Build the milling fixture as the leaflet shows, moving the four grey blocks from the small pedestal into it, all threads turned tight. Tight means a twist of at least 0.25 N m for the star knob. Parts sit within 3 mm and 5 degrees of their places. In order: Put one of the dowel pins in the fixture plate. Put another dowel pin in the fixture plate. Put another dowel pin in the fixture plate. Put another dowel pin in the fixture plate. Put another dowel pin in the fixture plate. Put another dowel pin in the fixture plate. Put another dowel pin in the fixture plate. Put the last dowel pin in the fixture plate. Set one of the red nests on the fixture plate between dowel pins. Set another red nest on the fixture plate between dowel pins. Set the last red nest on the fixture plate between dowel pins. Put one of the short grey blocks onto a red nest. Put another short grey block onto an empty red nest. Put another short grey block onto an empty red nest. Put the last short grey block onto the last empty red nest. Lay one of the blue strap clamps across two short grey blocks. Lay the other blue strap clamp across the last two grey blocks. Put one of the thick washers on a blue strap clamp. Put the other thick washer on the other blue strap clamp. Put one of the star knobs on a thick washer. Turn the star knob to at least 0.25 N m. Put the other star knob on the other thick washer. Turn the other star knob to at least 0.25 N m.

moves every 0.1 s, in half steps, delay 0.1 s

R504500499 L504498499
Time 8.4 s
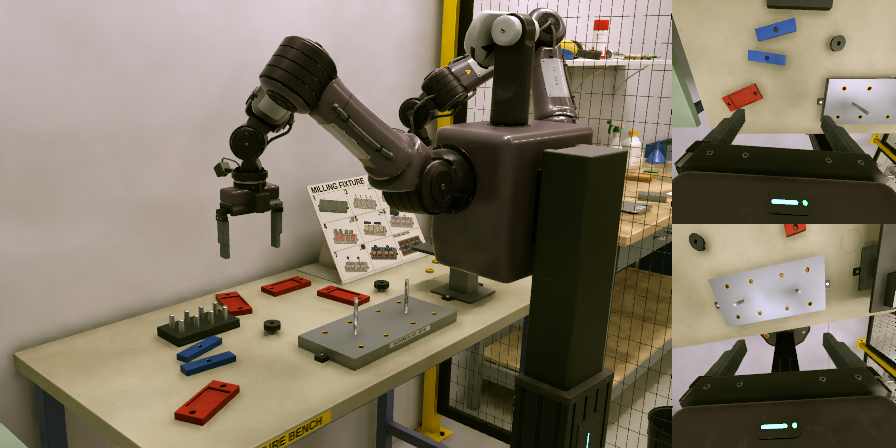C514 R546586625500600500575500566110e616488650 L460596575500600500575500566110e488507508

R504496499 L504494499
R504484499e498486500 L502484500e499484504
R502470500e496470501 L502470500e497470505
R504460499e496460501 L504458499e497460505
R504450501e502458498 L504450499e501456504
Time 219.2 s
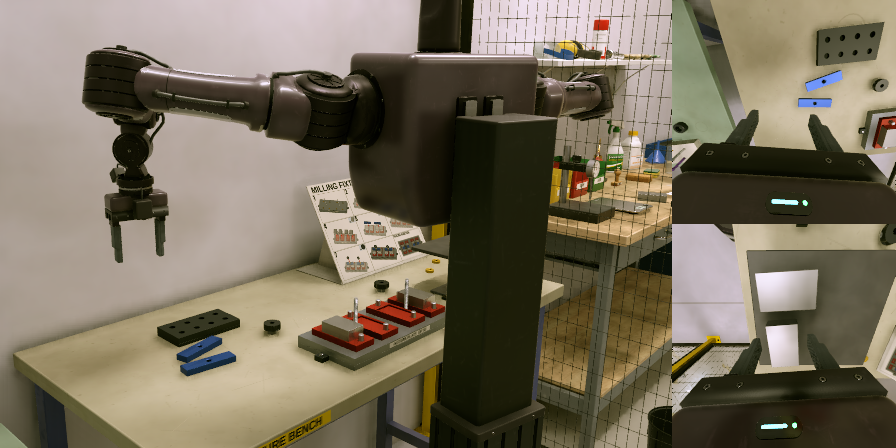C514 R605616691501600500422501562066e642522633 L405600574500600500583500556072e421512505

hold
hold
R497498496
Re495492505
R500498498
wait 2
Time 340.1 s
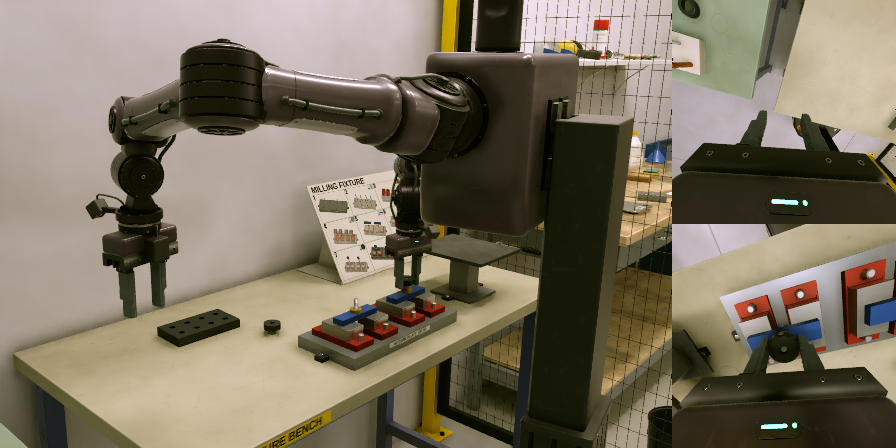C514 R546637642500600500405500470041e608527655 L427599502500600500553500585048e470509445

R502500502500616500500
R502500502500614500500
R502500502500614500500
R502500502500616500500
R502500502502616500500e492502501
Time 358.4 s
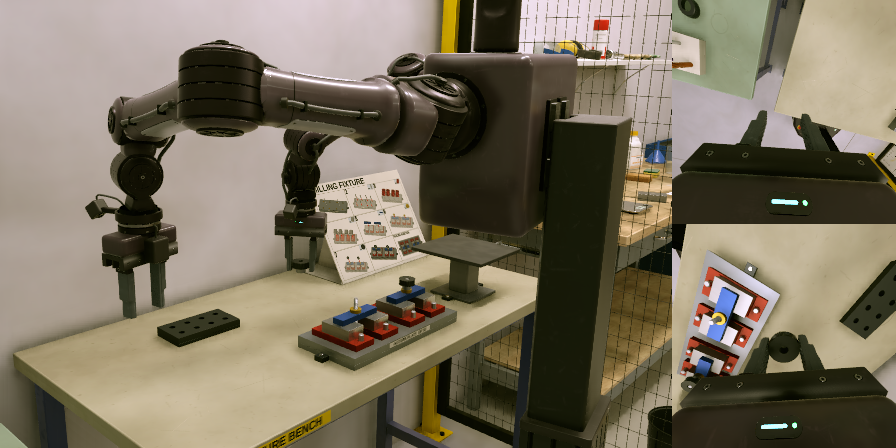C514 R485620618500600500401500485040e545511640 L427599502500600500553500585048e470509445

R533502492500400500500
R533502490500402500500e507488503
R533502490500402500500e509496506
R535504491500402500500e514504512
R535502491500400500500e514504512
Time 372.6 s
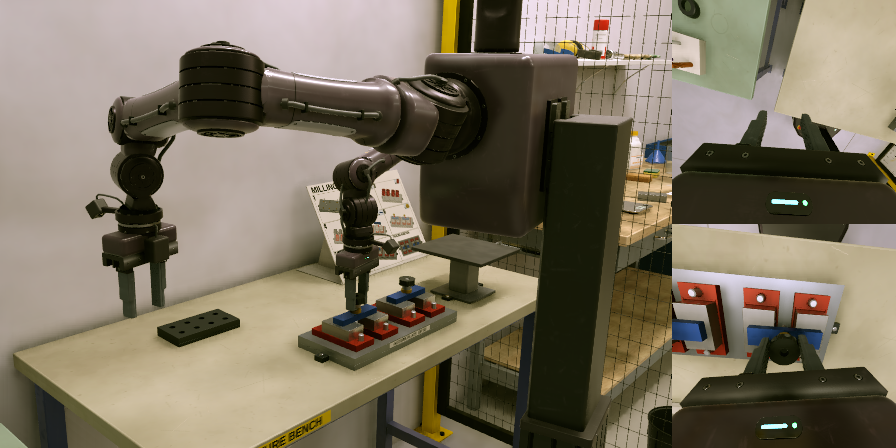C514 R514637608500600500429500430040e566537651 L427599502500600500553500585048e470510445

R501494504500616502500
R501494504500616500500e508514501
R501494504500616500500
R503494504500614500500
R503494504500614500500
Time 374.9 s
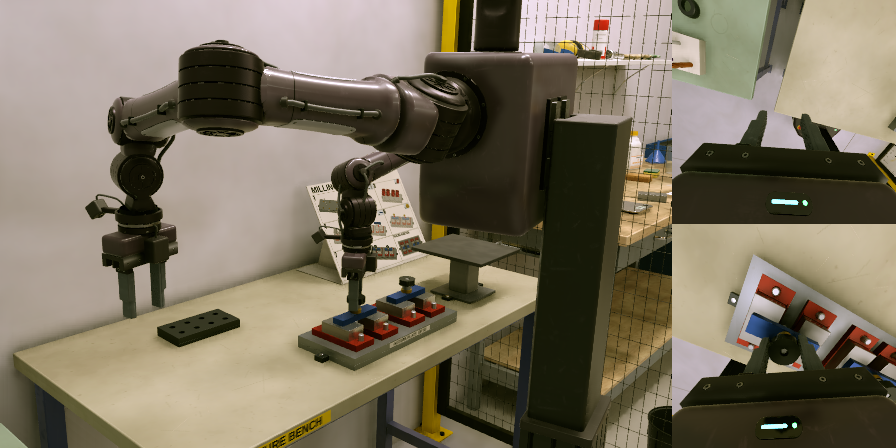C514 R514637608500600500519500598052e569543650 L427599502500600500553500585048e470509445

hold
hold
R502498502500468500500
R504496501500422500500
R504494501500394502500
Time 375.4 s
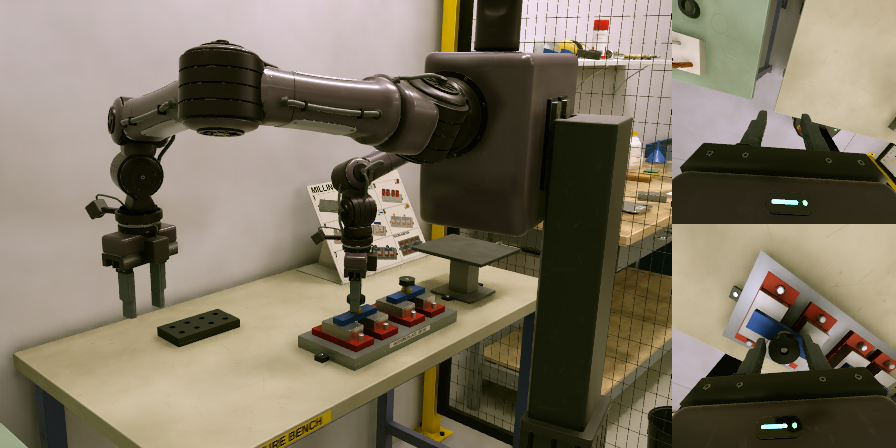C514 R514636608500600500480500598052e569541650 L427599502500600500553500585048e470509445

R504496501500386502500e490480502
R504498499500384500500
R502498500500386500500
R502500502500386500500e486478501
R502500502500384500500
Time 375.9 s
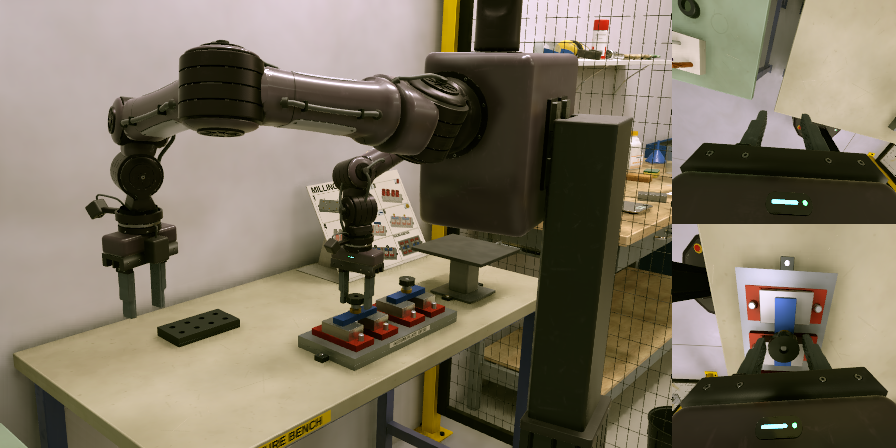C514 R514636608500600500408500538052e567536651 L427599502500600500553500585048e470510445

R502498500500384502500
R504498499500386502500
R504498501502386502500e483476497
R504498499500386500500
R502498500500386500500
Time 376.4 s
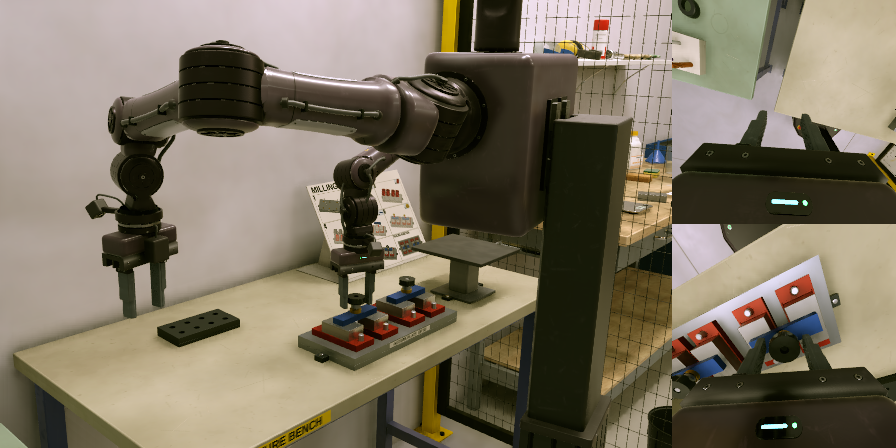C514 R514636608500600500424500436052e563530651 L427599502500600500553500585048e470510445

R502500500500386502500e485476497
R502500502500384502500
R502498502500384500500
R502498500500386500500
R502498500500386500500e489488496
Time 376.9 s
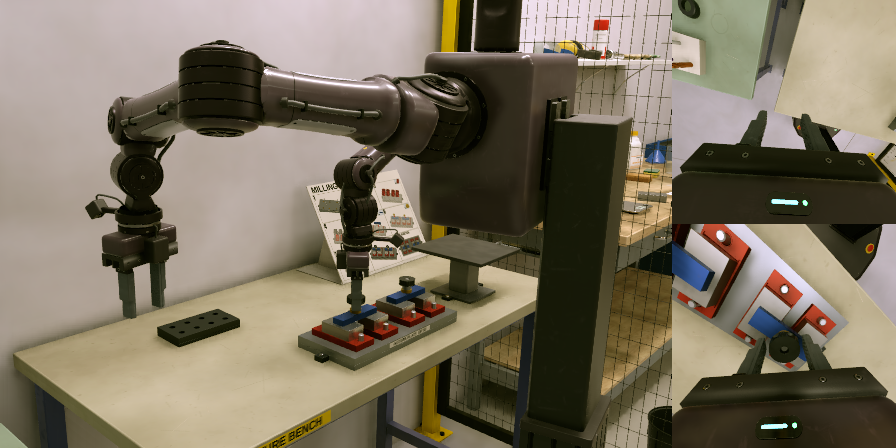C514 R514636608500600500522500402052e559524649 L427599502500600500553500585048e470510445

R504498499500386502500
R504500501500386502500e498502498 Le495500507
R502500502500386500500
R502500502502384500500e498504500
R502498500500384502500
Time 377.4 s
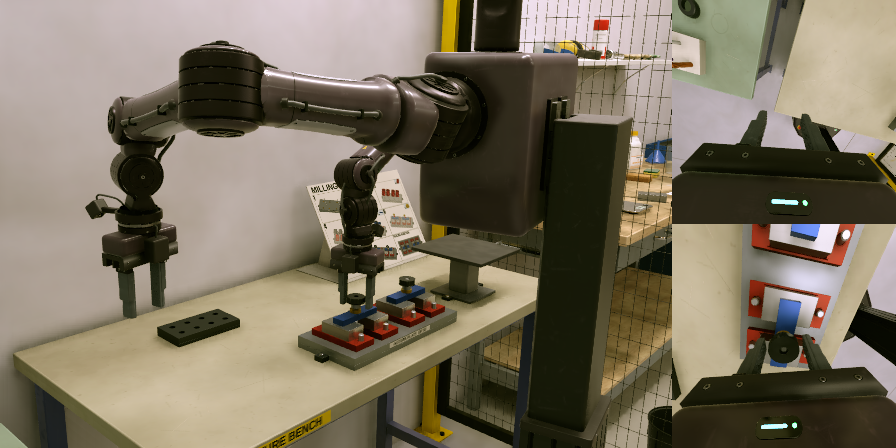C514 R514636608500600500599500485052e559523649 L427599502500600500553500585048e470510445

R504498499500386500500
R502498502500416500500
R502500502500462500500
hold
hold
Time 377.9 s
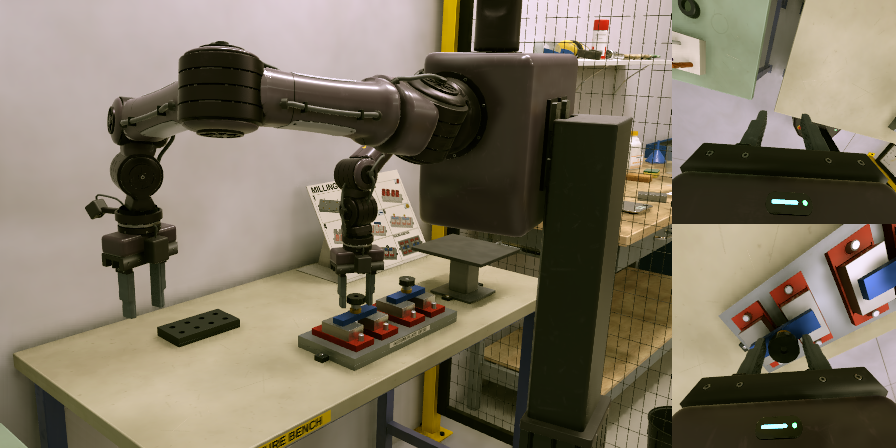C514 R514636608500600500594500534052e557520648 L427599502500600500553500585048e470510445

R504498501500502500460
R504498501500502500460
R502498500500500500460
hold
R502500500500500502460
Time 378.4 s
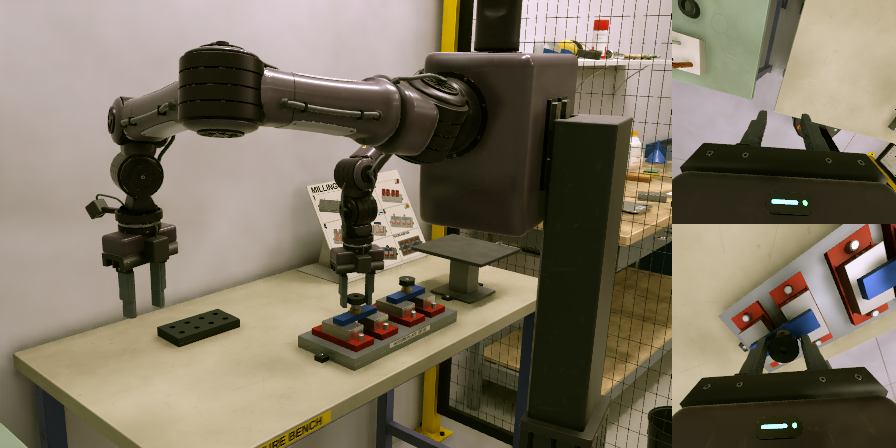C514 R514636608500600500594500534041e557520648 L427599502500600500553500585048e470510445

R502500502500500502490
R502500502500500500490
R504500501500530500490
R504500501500578500500
R504500501500606500500
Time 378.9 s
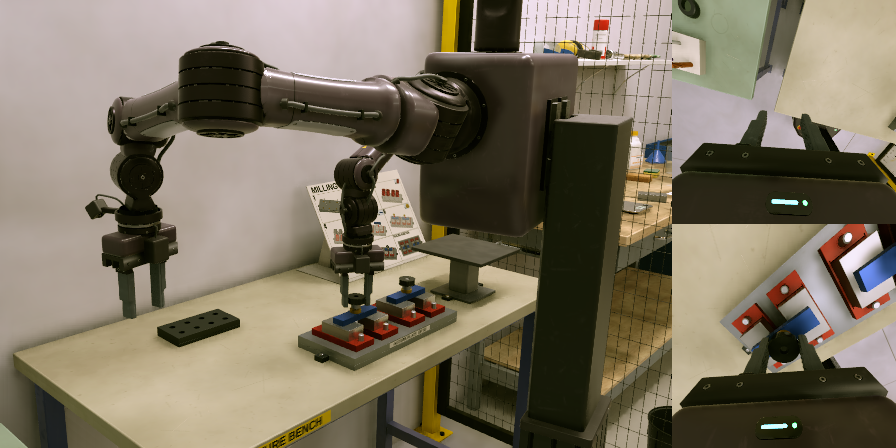C514 R514636608500600500600500496040e558522649 L427599502500600500553500585048e470510445

R502500502500614500500
R502500502500614500500
R502500502500614500500
R502500502498616500500e511520502
R502500502498616500500
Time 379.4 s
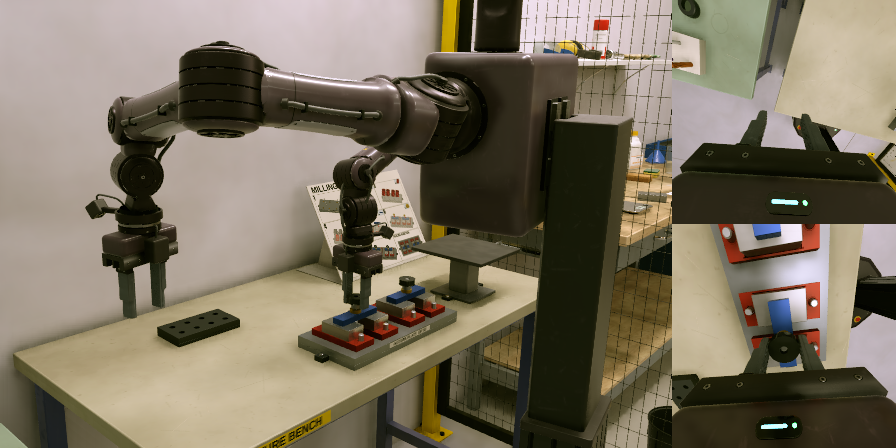C514 R514636608500600500552500415040e563529650 L427599502500600500553500585048e470510445

R502500502500614500500
R502500502500614500500
R502500502500616500500
R502500502500616500500e506518499
R502500502498614500500
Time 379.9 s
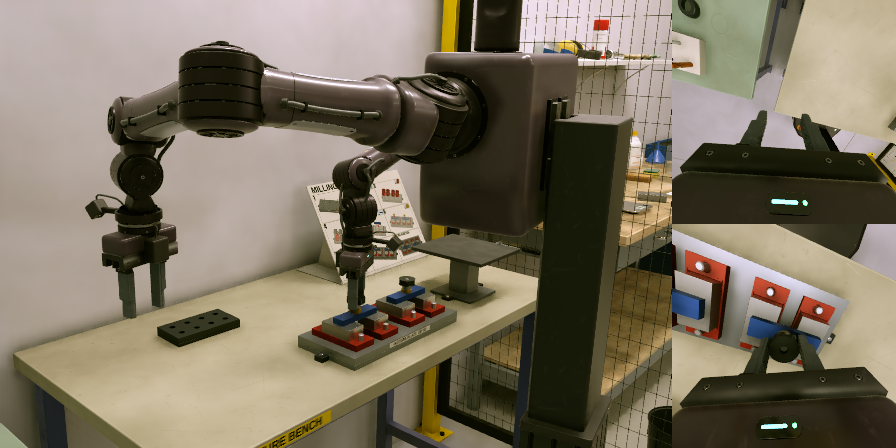C514 R514636608500600500448500414040e566535651 L427599502500600500553500585048e470510445

R502500502498614500500
R502500502500614500500
R502500502500614500500
R502500502500614502500e508516499
R502500502500616502500
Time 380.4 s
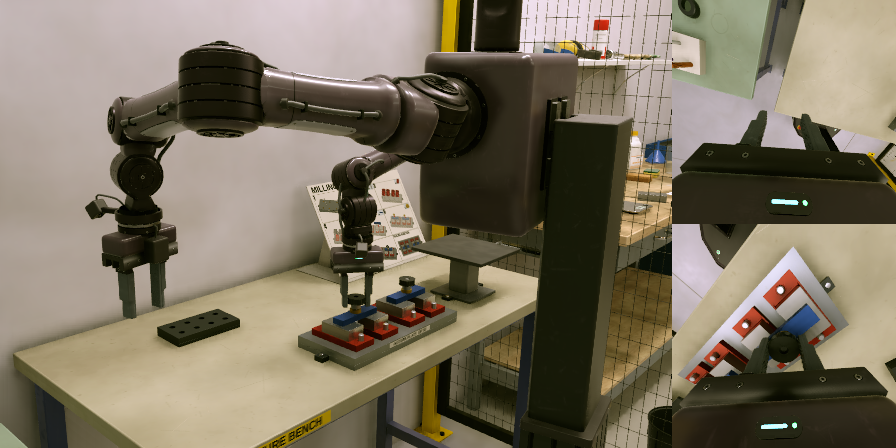C514 R514636608500600500401500516040e569541650 L427599502500600500553500585048e470510445

R502500502500616502500
R502500502500614502500e506514497
R502500502500614502500e498496500
R502500502500616502500
R502500502500616502500e502506500
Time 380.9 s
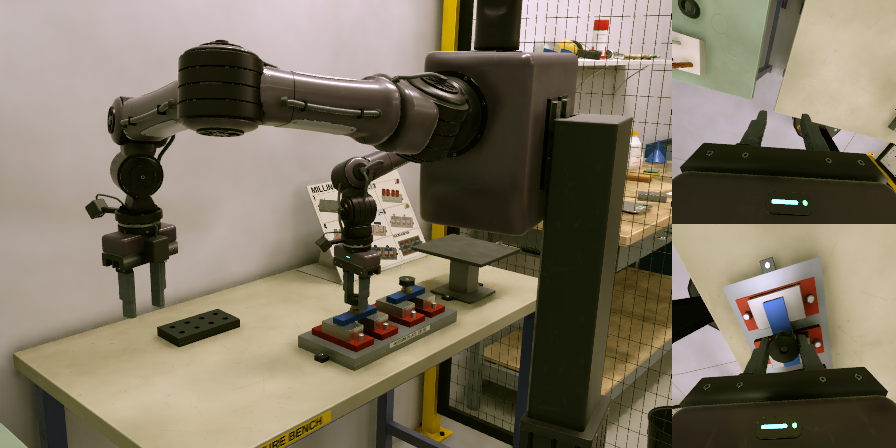C514 R514637608500600500469500595040e570543650 L427599502500600500553500585048e470509445

R504500501500614502500e496494501
R504500501500584502500
R504500501500538500500
hold
hold
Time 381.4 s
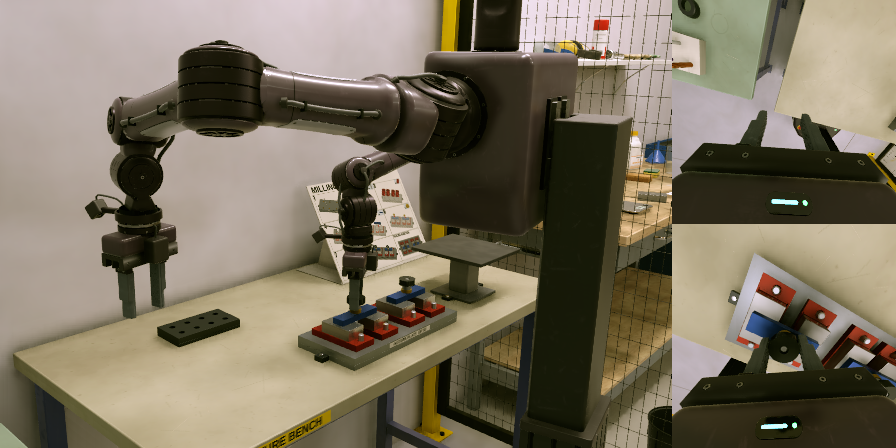C514 R514637608500600500518500598040e570543650 L427599502500600500553500585048e470510445

R504500501500500500512
hold
hold
hold
R502498500500488502500
R502498500500446502500
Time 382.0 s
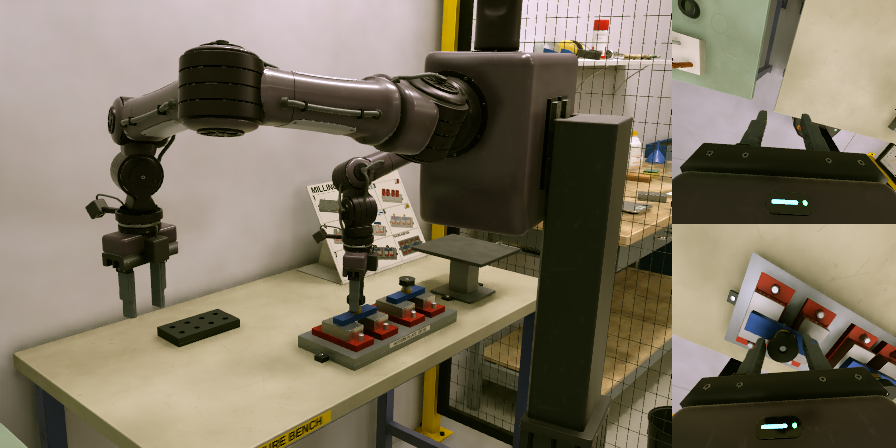C514 R514637608500600500515500599052e570543650 L427599502500600500553500585048e470510445

R502498500500406500500e486482501
R502498500500388500500
R500498500500386500500
R502500500500386500500
R502500500500386502500e484480499
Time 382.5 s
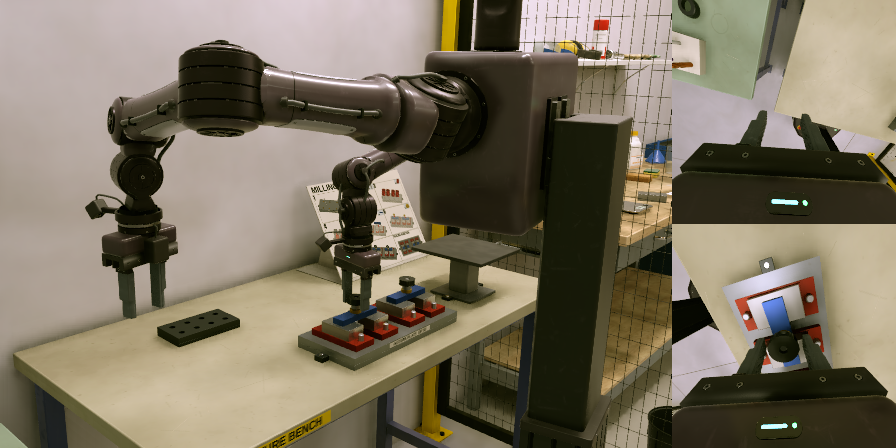C514 R514637608500600500418500558052e568539650 L427599502500600500553500585048e470509445

R504498499500384502500
R504498501500384500500
R504498501502386500500e484476499
R502498500500386500500
R502498500500386500500
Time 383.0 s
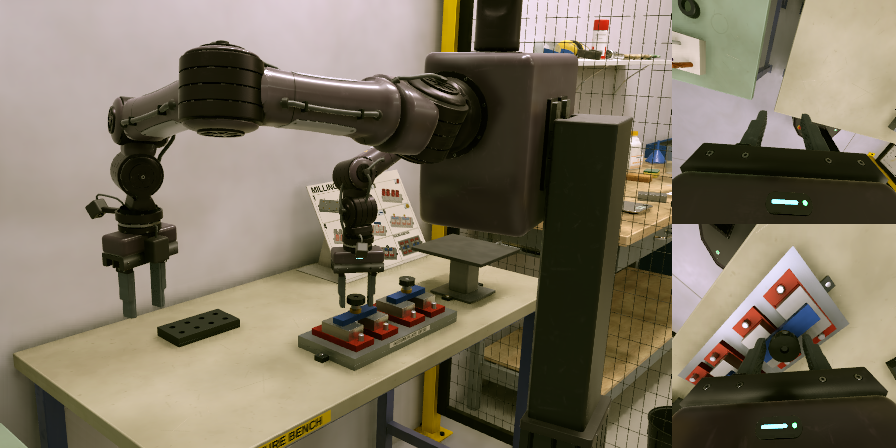C514 R514636608500600500407500463052e564532651 L427599502500600500553500585048e470510445

R502500502500386502500
R504500501500386500500e483474497
R502498500500384500500
R502498500500386500500
R504500499500386500500
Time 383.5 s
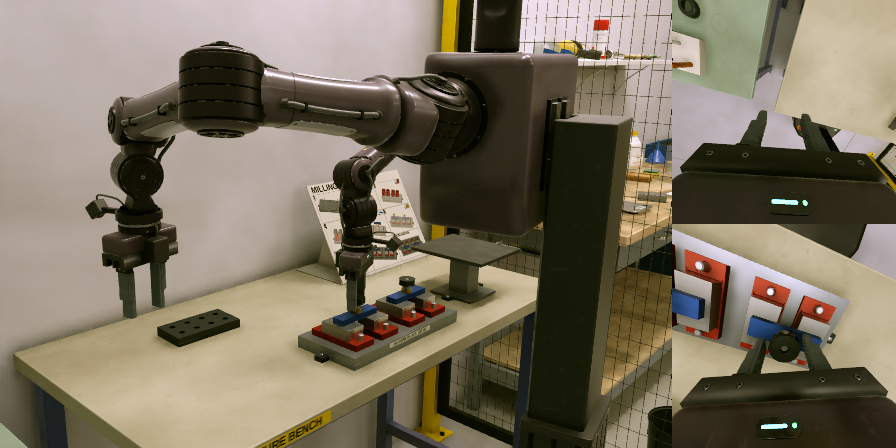C514 R514637608500600500500500400052e560526650 L427599502500600500553500585048e470510445

R502500502500386500500
R502498502500386500500e491490496
R502498500500386500500
R504500501500384500500e500500500 Le496498509
R502498502498384500500
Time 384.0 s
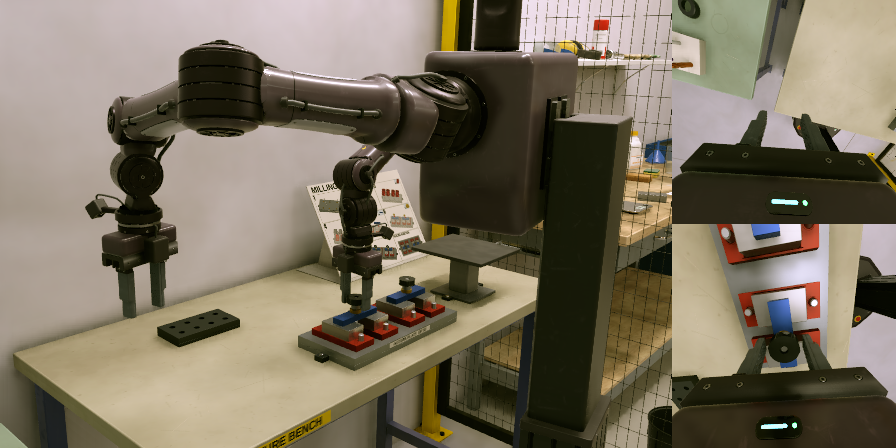C514 R514637608500600501583500445052e558523649 L427599502500600500553500585048e470509445

R504498501500386500500e502504502 Le497500505
R502498500500386502500
R504500499500396500500
R502500500500438500500
R502500502500480500500
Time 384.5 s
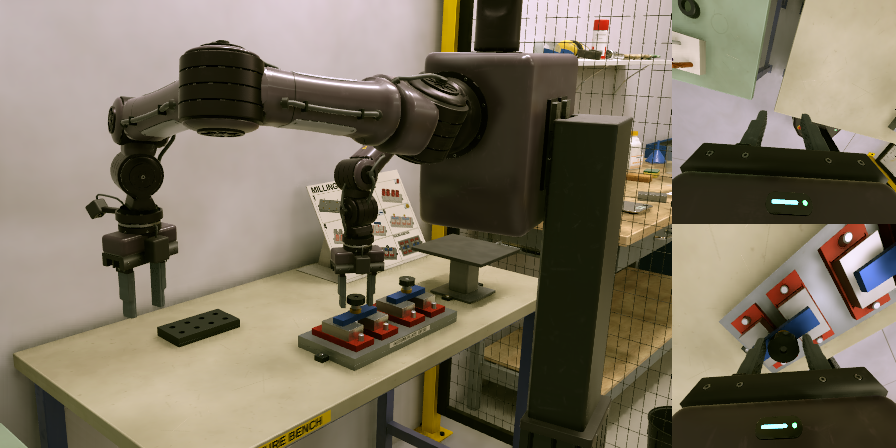C514 R514637608500600500594500534052e557521648 L427599502500600500553500585048e470510445

hold
hold
R504498501500502500460
R502498500500502500460
R502498500500500500460
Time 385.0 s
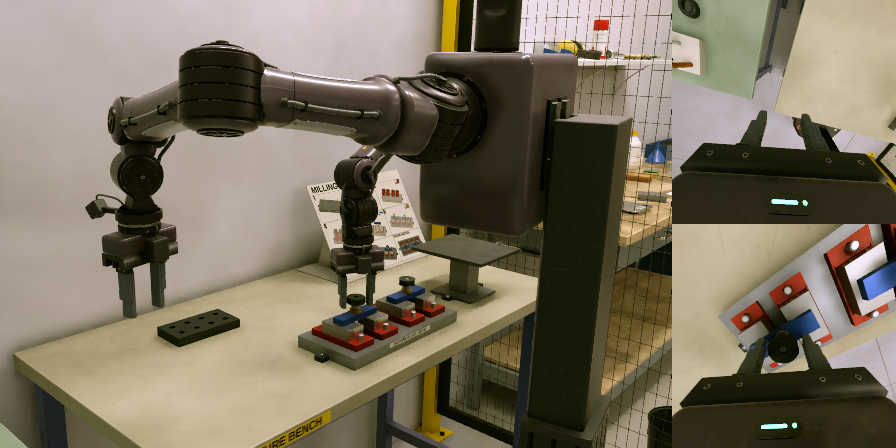C514 R514637608500600500594500533052e557521648 L427599502500600500553500585048e470510445

hold
hold
R502500502500500500460
R504500501500500500490
R504500501500500500490
R504500501500512500490
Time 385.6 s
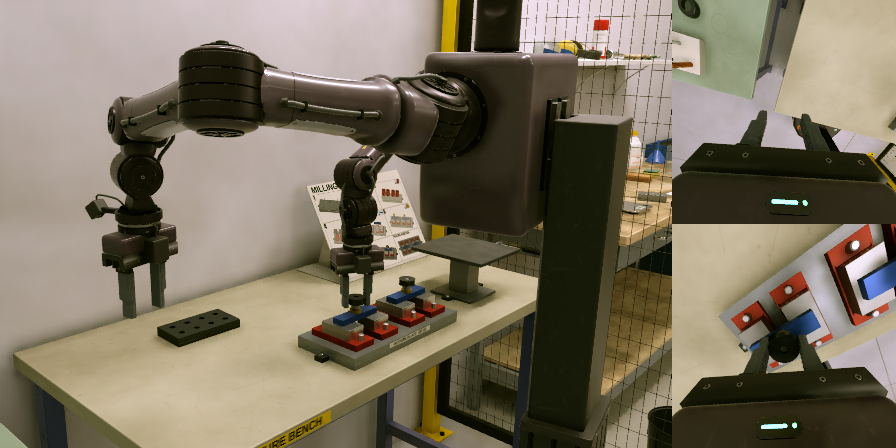C514 R514636608500600500595500533040e557521648 L427599502500600500553500585048e470510445

R502500502500554500500
R502500500500594500500
R502500500500612500500
R502500500500614500500
R502500500500614500500
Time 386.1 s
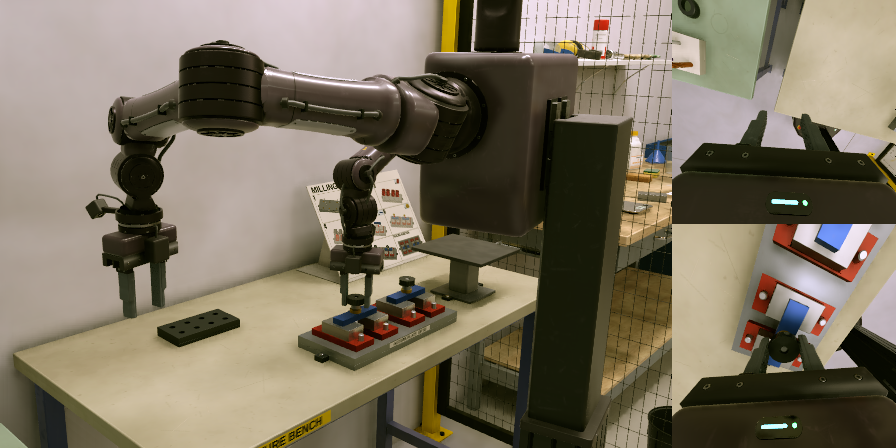C514 R514637608500600500584500445040e561527650 L427599502500600500553500585048e470510445

R502500500500616500500e509518502
R502500502500616500500
R502500502500614500500
R502500502500614500500
R502500502500614500500
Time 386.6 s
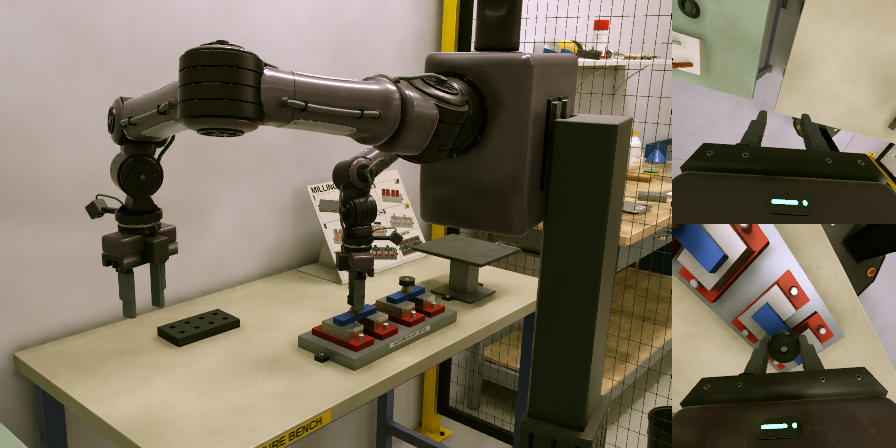C514 R514637608500600500501500400040e564533651 L427599502500600500553500585048e470510445

R502500502500614500500
R502500502500616500500e508520499
R502500502500616500500
R502500502500614500500
R502500502500614500500e506518497
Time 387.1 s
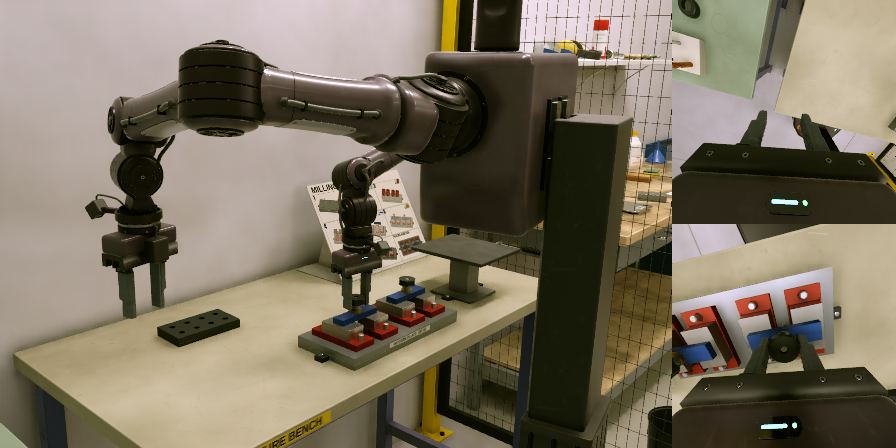C514 R514637608500600500412500453040e568539650 L427599502500600500553500585048e470509445

R502500502500614500500
R502500502500616500500
R502500502500616500500e504514497
R503500504500614500500
R502500502500614500500e498504498
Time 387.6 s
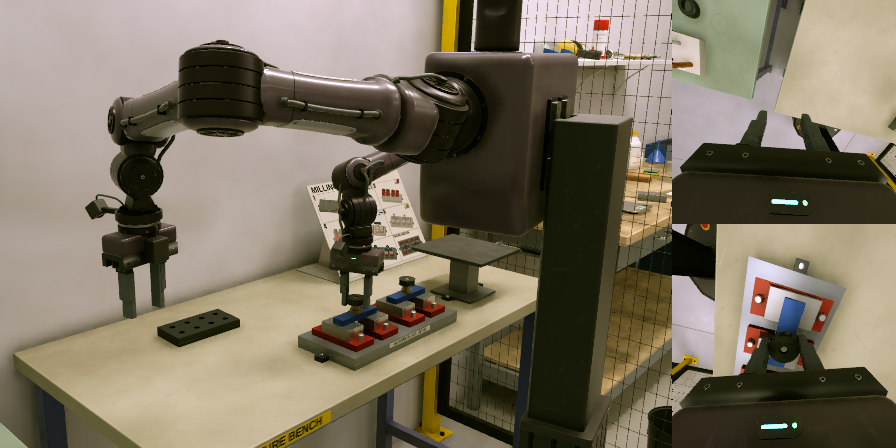C514 R514637608500600500418500557040e570543650 L427599502500600500553500585048e470510445

R502500502500616500500e496498499
R502500502500616500500
R502500502500614500500e494496499
R504500501500602500500
R504500501500562500500
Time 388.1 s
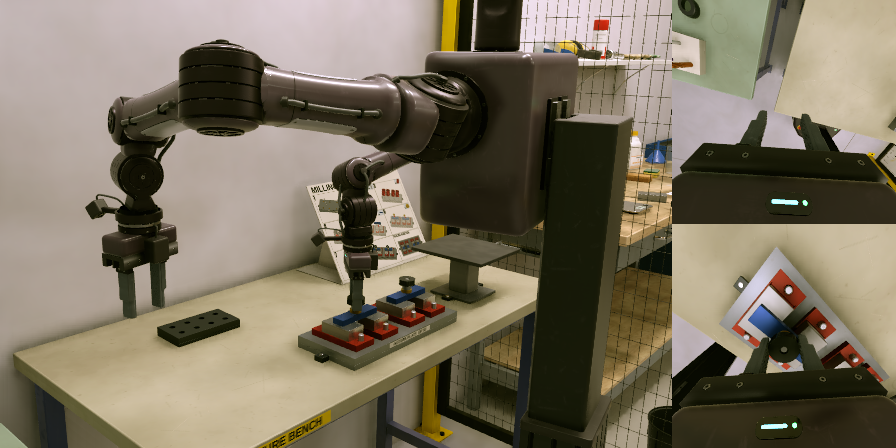C514 R514637608500600500514500599040e570543650 L427599502500600500553500585048e470509445

R504500501500522500500
hold
hold
R504500501500500500512
hold
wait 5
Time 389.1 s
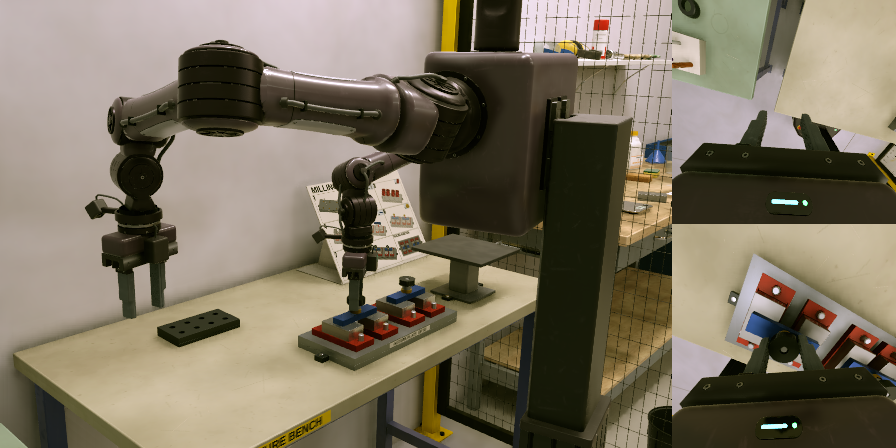C514 R514637608500600500518500598041e570544650 L427599502500600500553500585048e470509445

hold
R502498500500488500500
R500498500500448500500
R500498500500410500500e486484501
R502498500500392500500
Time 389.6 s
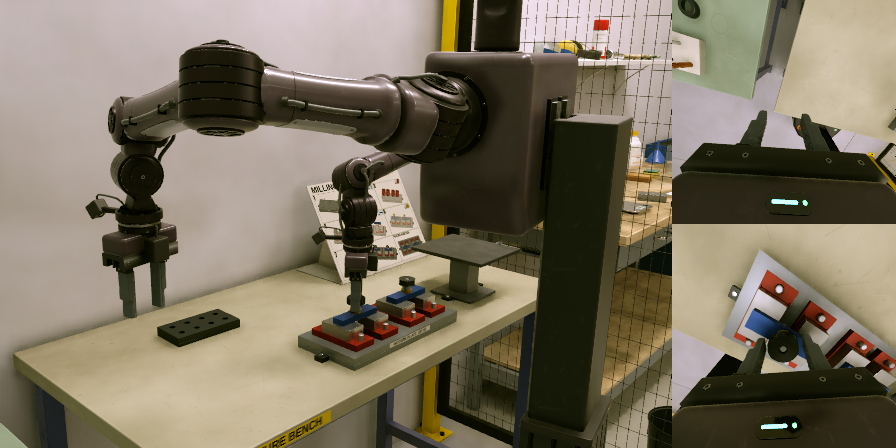C514 R514637608500600500492500600052e569542650 L427599502500600500553500585048e470510445

R504500499500390500500
R504500499500390500500e488480502
R502498502500390500500
R502498500500390500500
R502500500500390500500
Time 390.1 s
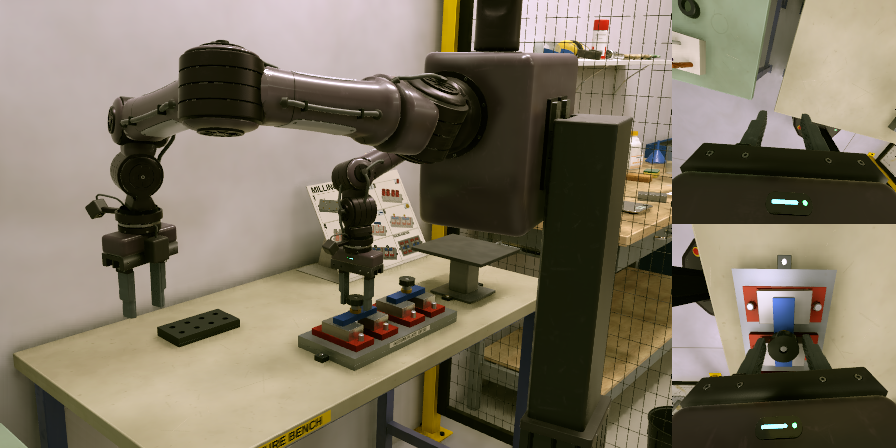C514 R514637608501600500406501533052e566537650 L427599502500600500553500585048e470510445

R502498500498390502500e488476500
R504498501498390500500
R502498502500390500500
R502500500500390502500
R502500500500390502500e485480497
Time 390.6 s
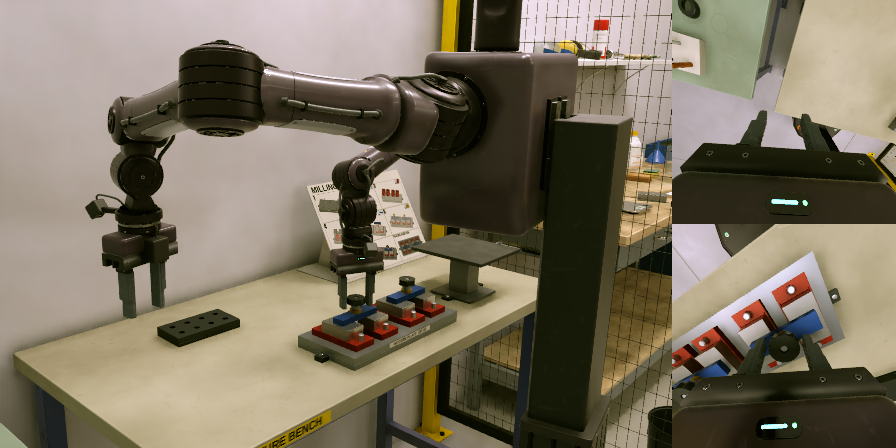C514 R514637608500600500424500435052e564532650 L427599502500600500553500585048e470509445

R504498501500390500500
R502498502500390500500
R502498500500390500500e480476493
R504498499500390500500
R502498502500390500500
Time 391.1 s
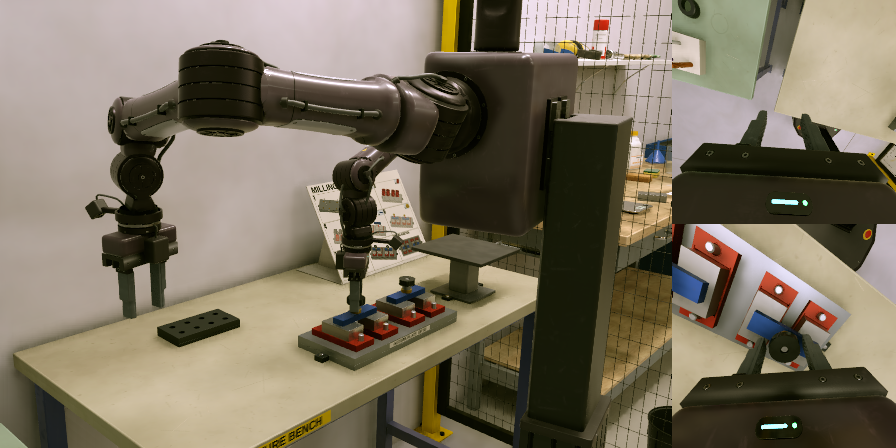C514 R514637608500600500518500402052e559525649 L427599502500600500553500585048e470509445

R502500500500390500500e494492499
R502500500498390500500
R504500501498390500500e500498500
R502498502500390502500
R504500499500390500500
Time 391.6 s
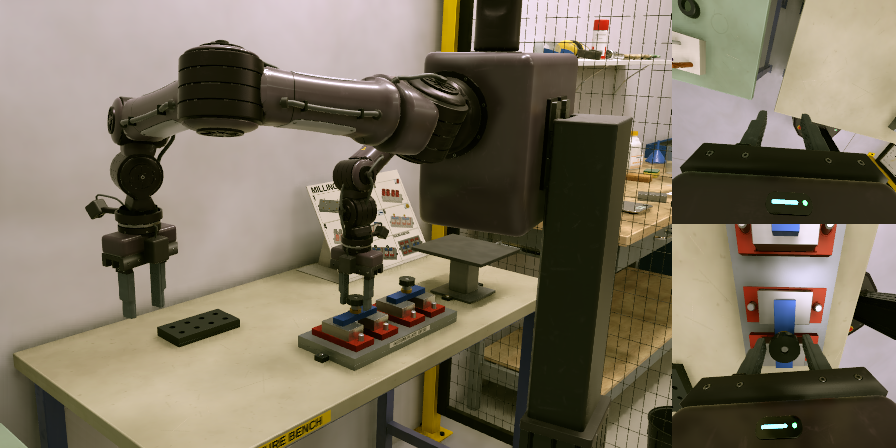C514 R514637608500600500590500457052e558523649 L427599502500600500553500585048e470509445

R502498500500400500500
R502498502500442500500
R504498501500482500500
hold
hold
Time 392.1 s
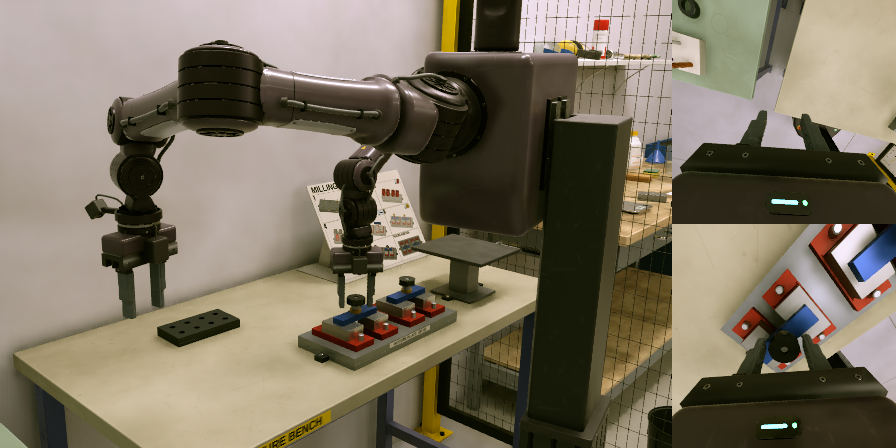C514 R514637608500600500599500514052e556520648 L427599502500600500553500585048e470509445

R502500500500500500460
R502500500500500500460
R502500500500500500460
hold
R504498501500500500460
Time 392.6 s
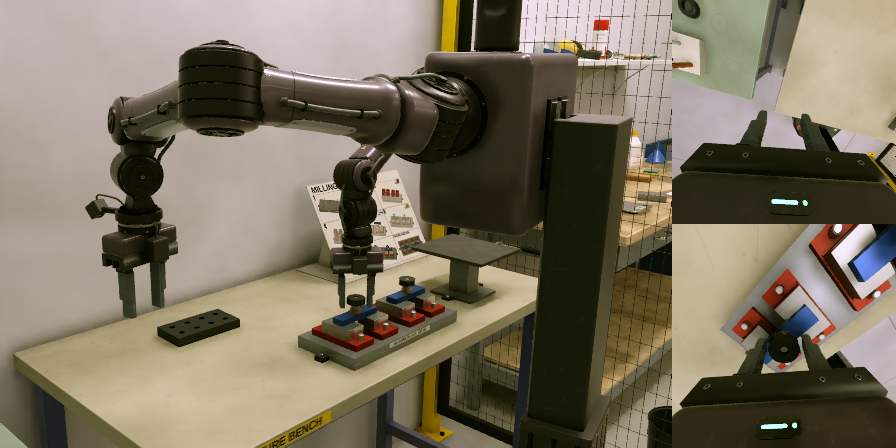C514 R514637608500600500599500514041e556520648 L427599502500600500553500585048e470509445

R502498502500500502490
R502498502500512502490
R502500502500552502490
R502500502500594502500
R502500502500610502500
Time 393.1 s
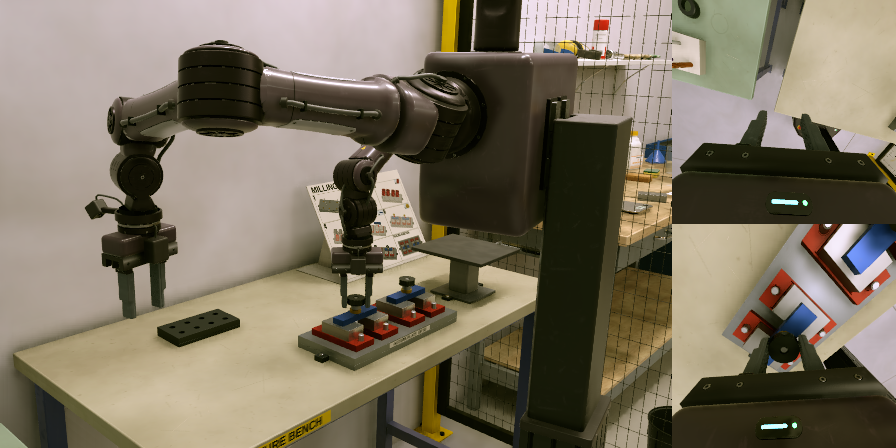C514 R514637608500600500597500476041e558523649 L427599502500600500553500585048e470509445

R502500502500612502500
R502500502500614502500
R502500502500614502500
R500500502500614502500
R500500502500614500500e508522501
